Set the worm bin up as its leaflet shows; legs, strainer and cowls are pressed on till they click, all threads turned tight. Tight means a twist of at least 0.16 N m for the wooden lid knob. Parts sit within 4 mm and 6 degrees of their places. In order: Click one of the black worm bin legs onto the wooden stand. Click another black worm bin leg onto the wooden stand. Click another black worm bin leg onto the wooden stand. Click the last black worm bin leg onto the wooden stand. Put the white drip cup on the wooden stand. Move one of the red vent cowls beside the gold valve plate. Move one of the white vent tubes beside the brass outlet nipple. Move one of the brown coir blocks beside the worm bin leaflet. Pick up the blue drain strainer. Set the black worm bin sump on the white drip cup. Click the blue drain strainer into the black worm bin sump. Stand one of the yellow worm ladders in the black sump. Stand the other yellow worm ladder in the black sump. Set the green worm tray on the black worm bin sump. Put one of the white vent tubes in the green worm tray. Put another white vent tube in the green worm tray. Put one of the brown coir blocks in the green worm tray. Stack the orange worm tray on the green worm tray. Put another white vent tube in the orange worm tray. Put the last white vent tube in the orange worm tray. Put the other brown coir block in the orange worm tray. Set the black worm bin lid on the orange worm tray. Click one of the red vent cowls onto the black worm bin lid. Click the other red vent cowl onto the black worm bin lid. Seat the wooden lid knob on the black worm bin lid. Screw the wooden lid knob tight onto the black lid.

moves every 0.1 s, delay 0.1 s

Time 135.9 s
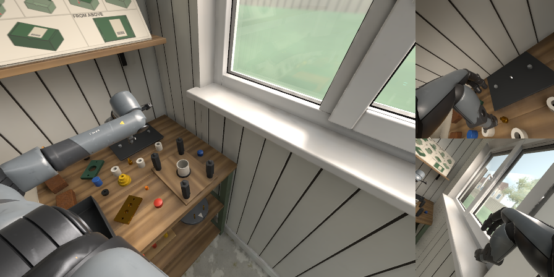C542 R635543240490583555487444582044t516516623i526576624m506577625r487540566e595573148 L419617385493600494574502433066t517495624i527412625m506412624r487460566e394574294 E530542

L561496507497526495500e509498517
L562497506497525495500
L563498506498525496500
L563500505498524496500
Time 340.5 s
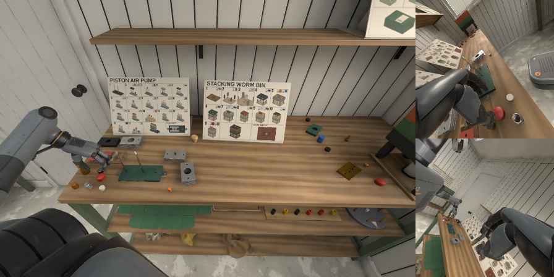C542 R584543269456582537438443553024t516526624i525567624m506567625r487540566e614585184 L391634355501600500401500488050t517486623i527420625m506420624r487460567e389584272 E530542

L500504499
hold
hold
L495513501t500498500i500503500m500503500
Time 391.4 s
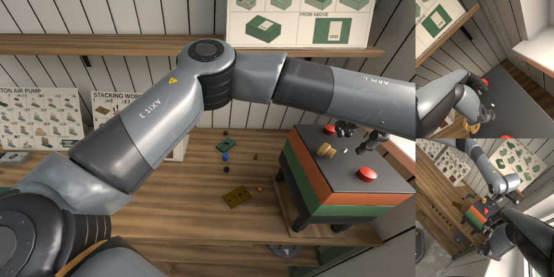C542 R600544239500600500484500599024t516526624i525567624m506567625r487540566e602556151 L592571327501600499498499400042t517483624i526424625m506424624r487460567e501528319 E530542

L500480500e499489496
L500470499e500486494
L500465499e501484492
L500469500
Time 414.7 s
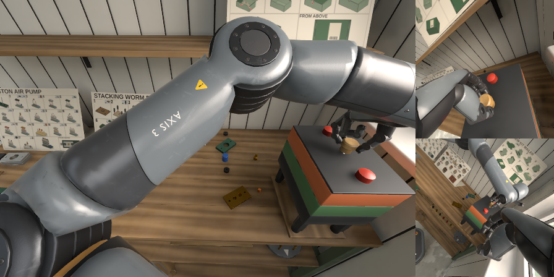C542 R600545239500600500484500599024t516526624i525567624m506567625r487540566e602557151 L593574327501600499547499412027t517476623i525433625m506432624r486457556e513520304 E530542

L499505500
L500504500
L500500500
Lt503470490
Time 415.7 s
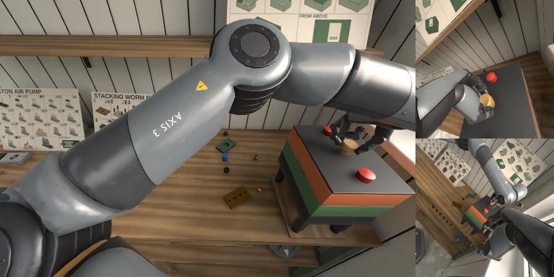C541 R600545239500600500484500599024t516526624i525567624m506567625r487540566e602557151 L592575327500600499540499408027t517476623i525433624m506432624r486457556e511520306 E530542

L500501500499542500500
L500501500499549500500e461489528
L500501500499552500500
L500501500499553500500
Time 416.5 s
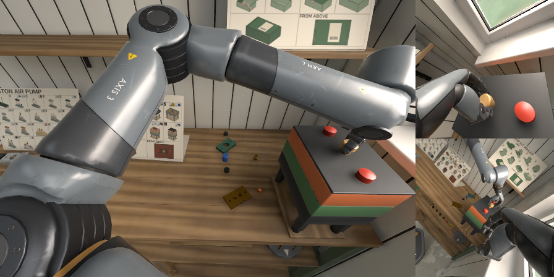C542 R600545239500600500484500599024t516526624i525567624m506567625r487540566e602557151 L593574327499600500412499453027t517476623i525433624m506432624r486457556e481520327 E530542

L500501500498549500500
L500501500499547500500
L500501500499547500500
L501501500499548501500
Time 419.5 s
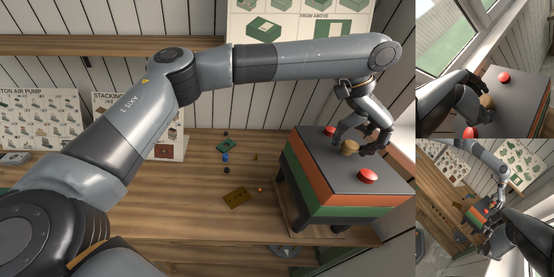C542 R600545239500600500484500599024t516526624i525567624m506567625r487540566e602557151 L592575326498600500405498530043t517484623i526425625m506425624r487458561e483530330 E530542

L501500500501453498500r500501505
L500500501501454499500r500501504
L500499501501452499500
L501499501501449499500e517476482
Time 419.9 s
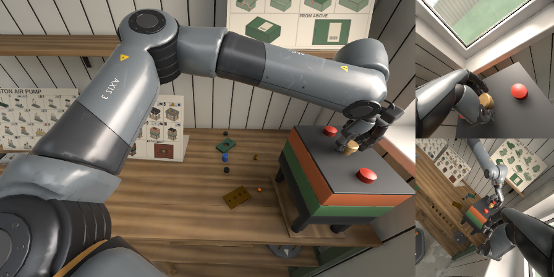C542 R600545239500600500484500599024t516526624i525567624m506567625r487540566e602557151 L592575326499600499408499461042t517483623i526424625m506424624r487460567e480517326 E530542

L501499501502447499500
L502499501502444500500e536485474
L502499501502442500500
L501498501502443500500e546499468
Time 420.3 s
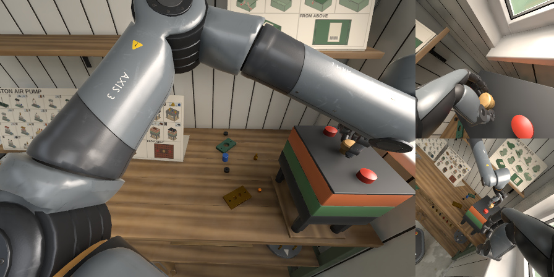C541 R600545239500600500484500599024t516526624i525567624m506567625r487540566e602557151 L593575326501600499476499403042t517483623i526424625m506424624r487460567e494511316 E530542

L500499501502448500500
L499499500501455501500e538507469
L499499499501471501500
L500498499501488501500
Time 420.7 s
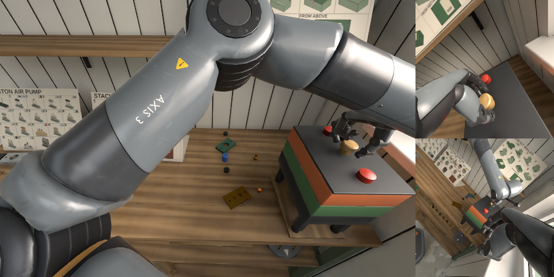C541 R600545239500600500484500599024t516526624i525567624m506567625r487540566e601557151 L593575327501600500529499404042t517483623i526424625m506424624r487460567e509513304 E530542

L499499500
hold
L499500500500500500500
L500500500
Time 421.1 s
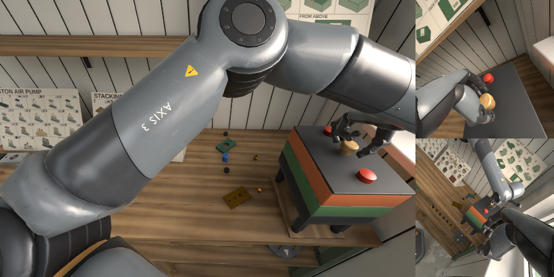C542 R600545239500600500484500599024t516526624i525567624m506567625r487540566e602557151 L593575326500600500531500405042t517483623i526424625m506424624r487460567e510514303 E530542

Lt500497500i500503500m500503500
L501501501t500496500i500505500m500505500
L500502501t500496500
Lt500496500i500505500m500505500
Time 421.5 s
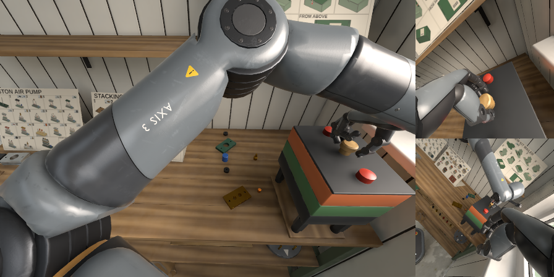C541 R600545239500600500484500599024t516526624i525567624m506567625r487540566e602557151 L593575327500600500531500405035t517480623i526428625m506429624r487460567e510514303 E530542

Li500505500m500504500
Lt500502500i500505500m500504500
L500500500500503500500i500502500m500499500
L500500500500517500500t500488498i500505499m500505498r500500499
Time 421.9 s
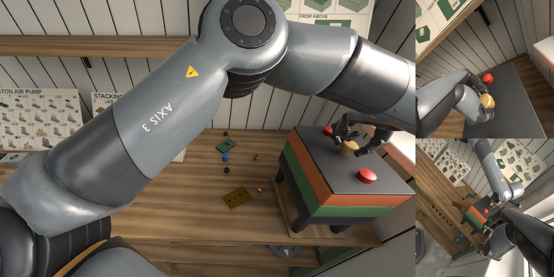C542 R600545239500600500484500599024t516526624i525567624m506567625r487540566e602557151 L593575327500600500530500405032t517480623i525432625m506431625r487460567e509514304 E530542

L500500500500533500500t502476494i499511497m500510496r500500497e473486517
L499500500499546500500t503469490i499515495m500515494
L498500500499553500500t502471491r500500497
L498500500499557500500i499515495m500516494r500500497e454500531
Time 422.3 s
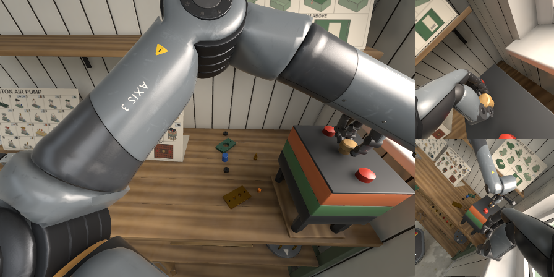C541 R600545239500600500484500599024t516526624i525567624m506567625r487540566e602557151 L593575327500600500468500405027t518476623i525434624m506432624r487460564e495510314 E530542

L498500500499557500500t502471491r500500497
L498501500499554500500r500500497e465513524
L499501500499551500500
L499501500499549500500t502471490r500499497
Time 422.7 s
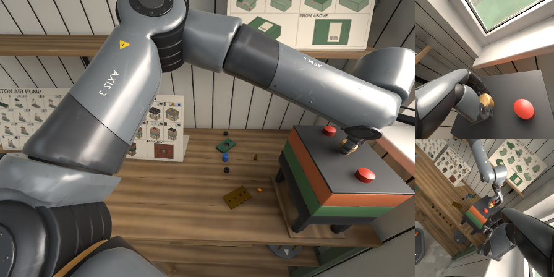C541 R600545239500600500484500599024t516526624i525567624m506567625r487540566e602557151 L592575327499600500409500458027t517476623i525434624m506432624r487460560e480514324 E530542

L499500501499547500500
L500500501499545500500
L500500501499545500500r500499498
L500500501499546500500
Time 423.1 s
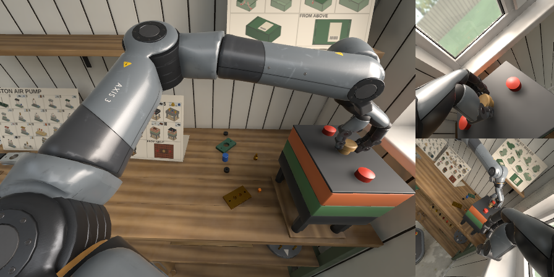C542 R600545239500600500484500599024t516526624i525567624m506567625r487540566e602557151 L592575327500600501403499524027t517476623i525434624m506432624r487458557e481527330 E530542

L500500501499550500500
L501499501499553501500
L501499501499549501500
L501499500499542501500
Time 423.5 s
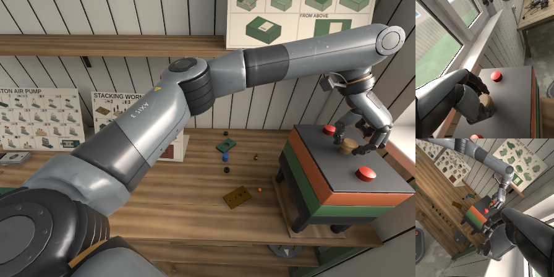C542 R600545239500600500484500599024t516526624i525567624m506567625r487540566e602557151 L592575328500600501444499583027t518476623i525434624m506432624r486458556e498538324 E530542

L500499499499530500500
L500500499499515500500
hold
hold
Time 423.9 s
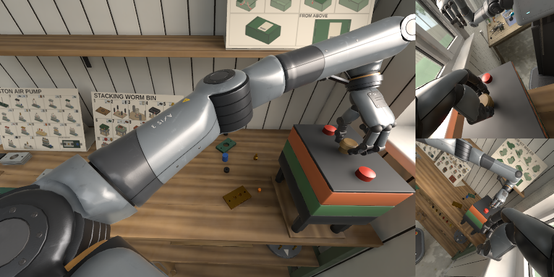C542 R600545239500600500484500599024t516526624i525567624m506567625r487540566e602557151 L592575328501600500469500595026t518476623i525434624m506432624r486458556e509538315 E530542

hold
Lt500483496i499508498m500509497
L500498499t500498500i500501500m500501500
Lt500501500i500499500m500499500
L500498499500497500500t500501500i500498500m500498500e497494503
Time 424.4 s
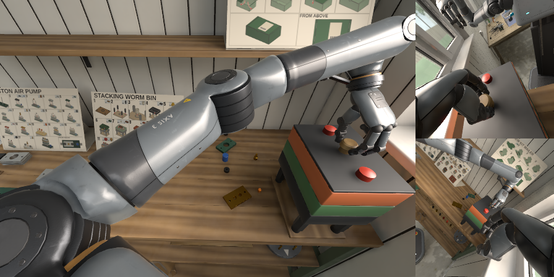C542 R600545239500600500484500599024t516526624i525567624m506567625r487540566e602557151 L592575328500600500469500595030t518479624i525433624m506431625r486458556e509538315 E530542

L501499499501485500500t500501500i500498500m500498500e478492518
L500499499501471500500t500501500i500497500m500497500
L498501499500459500500t500504499i501493500m500494500r500501503
L498501499500451499500t499504499r500502506e447486526
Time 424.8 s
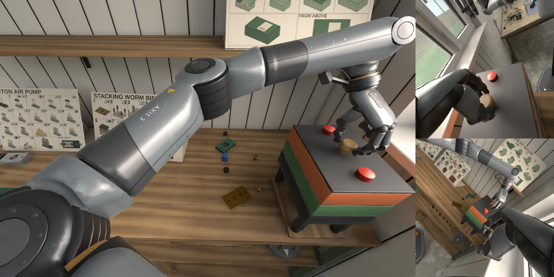C542 R600545239500600500484500599024t516526624i525567624m506567625r487540566e602557151 L592575327499600502435498576036t518481624i526429624m506427624r487458557e495535325 E530542

L499500499500449499500t499502500r500502508e454474514
L500500498500451499500
L501500498500452499500r500500504e477462494
L501500499501454499500t500499500
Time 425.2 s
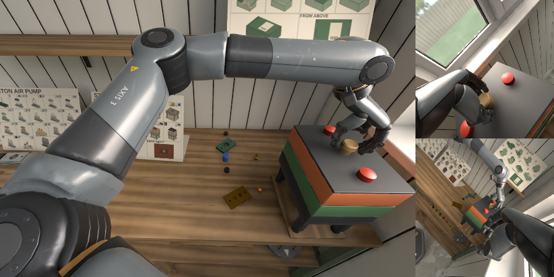C542 R600545239500600500484500599024t516526624i525567624m506567625r487540566e602557151 L592575327499600501401498512042t517483623i526424624m506424624r487460565e480521328 E530542

L500500500501455499500r500500502
L500500501501454499500e508467478
L501499501502453499500
L502499501502450499500
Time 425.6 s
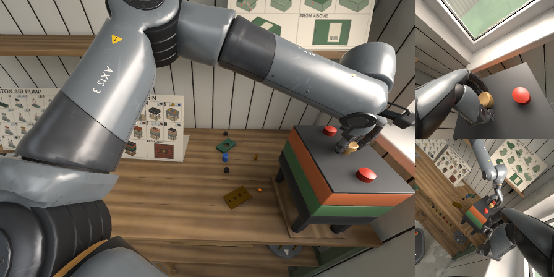C542 R600545239500600500484500599024t516526624i525567624m506567625r487540566e602557151 L592575327499600500415499447042t517483623i526424624m506424624r487460567e483507319 E530542

L502499500502448500500e534485472
L502499501502446500500
L502498501502447500500e543500468
L501499501502446500500
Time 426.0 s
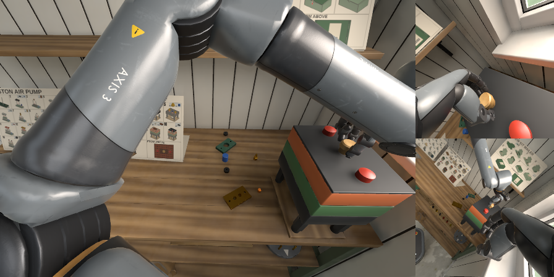C541 R600545239500600500484500599024t516526624i525567624m506567625r487540566e602557151 L592575327499600499477499403042t517483623i526424624m506424624r487460567e498504307 E530542

L501499500502448500500
L501499499501455501500
L500500499501465501500e530527485
L500500499501481501500
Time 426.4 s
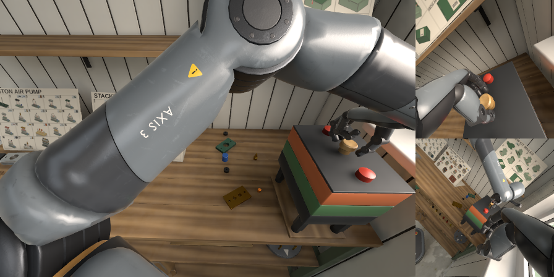C541 R600545239500600500484500599024t516526624i525567624m506567625r487540566e601557151 L593575327499600500543500410042t517483623i526424624m506424624r487460567e513514298 E530542

L499500499
hold
L499500500500500500500
L500500500
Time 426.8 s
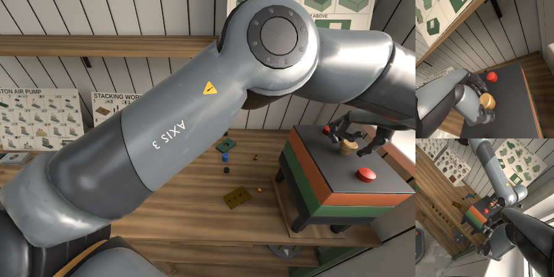C542 R600545239500600500484500599024t516526624i525567624m506567625r487540566e602557151 L593575327499600500547501412042t517483623i526424624m506424624r487460567e515515297 E530542

Lt500497500i500503500m500503500
L501501501t500495500i500504500m500505500
Li500504500
L500501501t500496500i500504500m500505500
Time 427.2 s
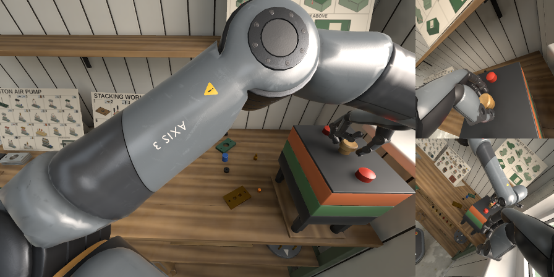C542 R600545239500600500484500599024t516526624i525567624m506567625r487540566e602557151 L593575327499600500547501412034t517479623i526428624m506428624r487460567e515516297 E530542

Lt500496500i500504500m500505500
Lt500501500i500504500m500505500
L500500500500503500500i500504500m500499500
L499501500500516500500t500493499i500502500m500503499
L499501499500530500500t501480495i499507498m500508497r500500497
